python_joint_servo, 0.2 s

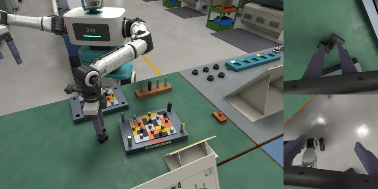R joints 126 73 -95 109 -69 114 -125, 360 -371 219, 0 0 -100, -26 -97 1, 128. L joints 99 17 -103 51 103 -87 -49, 611 164 58, 0 0 -100, -99 -14 0, 34. Torso joints 312. Base. Camera 1080 416 638, -77 -12 -63, -14 99 -2
right.servo_j([2.198, 1.267, -1.662, 1.901, -1.211, 1.989, -2.180])
right.gripper.move(0.128)
left.servo_j([1.725, 0.292, -1.804, 0.894, 1.802, -1.519, -0.853])
left.gripper.move(0.034)
torso.move(0.312)
base.move(0.000, 0.000, 0.000)

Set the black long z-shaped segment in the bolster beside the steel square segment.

left.servo_j([1.695, 0.293, -1.806, 0.900, 1.784, -1.493, -0.850])
